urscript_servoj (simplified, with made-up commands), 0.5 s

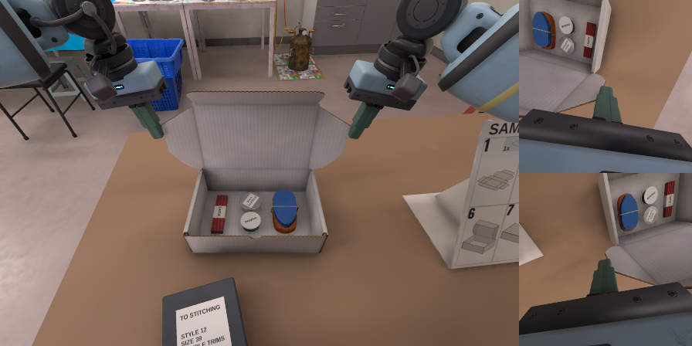R joints 116 34 -66 83 90 -102 49, 588 -190 212, 2 19 -98, 2 98 19, 0. L joints 135 38 -96 81 -72 86 -137, 591 204 210, 0 -19 -98, 1 98 -19, 0. Torso joints 353. Base. Head 0 47. Camera 211 0 493, 68 0 -73, 0 -100 0
right: servoj([2.0246, 0.6021, -1.1506, 1.4442, 1.5728, -1.7760, 0.8578])
right: rq_move(255)
left: servoj([2.3499, 0.6570, -1.6786, 1.4180, -1.2546, 1.5069, -2.3956])
left: rq_move(255)
set_torso([0.353])
set_base([0.000, 0.000, 0.0000])
set_head([-0.0015, 0.8195])

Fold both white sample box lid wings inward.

right: servoj([1.8638, 0.6885, -1.0128, 1.6042, 1.7100, -1.5670, 0.9022])
left: servoj([2.2264, 0.7821, -1.5596, 1.5736, -1.1176, 1.3038, -2.3961])
set_base([0.000, 0.000, -0.0001])
set_head([-0.0016, 0.8208])
